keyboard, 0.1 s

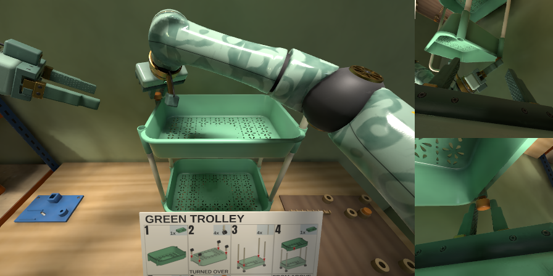R -150 179 450, -42 71 57, -81 0 -59, 24. L -244 128 313, 68 58 45, -55 0 84, 84. Base. Head 0 38. Camera 1418, 0 61 79, 100 0 0

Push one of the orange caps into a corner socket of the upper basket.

R> f3 w1 x23
